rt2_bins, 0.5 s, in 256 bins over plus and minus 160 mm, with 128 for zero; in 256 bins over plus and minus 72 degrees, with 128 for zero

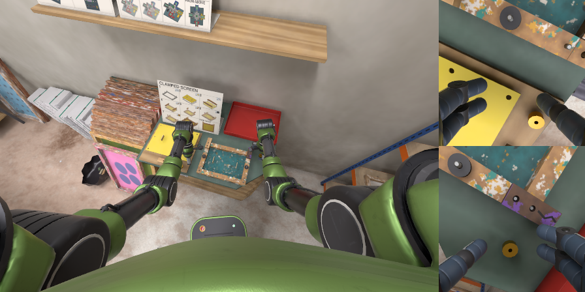R 511 -271 78, 13 7 -99, 95 27 14, 52, tips 0 -35 146, 12 34 146, -12 34 146. L 527 135 76, 11 3 -99, -99 2 -10, 52, tips 0 35 146, 12 -34 147, -12 -34 146. Base. Head -5 62. Camera 99 -6 986, 47 -4 -88, -8 -100 0

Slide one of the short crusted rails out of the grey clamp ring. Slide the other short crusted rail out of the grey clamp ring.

0 100 152 127 126 146 30 149 128 128 128 128 128 128 128 128 128 129 100 130 128 138 44 150 128 128 128 128 128 128 128 128 128 128 128 128 128 128
